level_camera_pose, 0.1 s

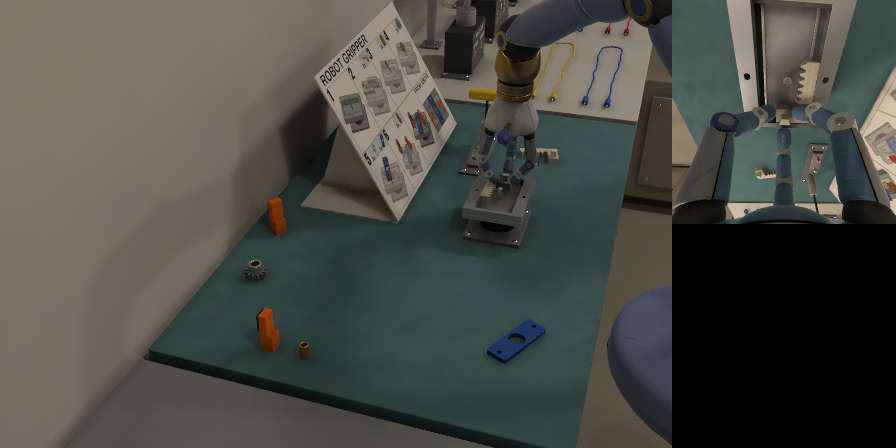R 276 735 1305, -1 100 1, -67 -1 74, 25, tips 0 -19 147, 17 10 147, -19 11 146. Camera 817, -2 54 84, 100 4 0
R569684576499600501433499574025t500500500i500500500m500500500

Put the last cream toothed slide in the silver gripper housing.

R569683576499600501433499574026m501500500
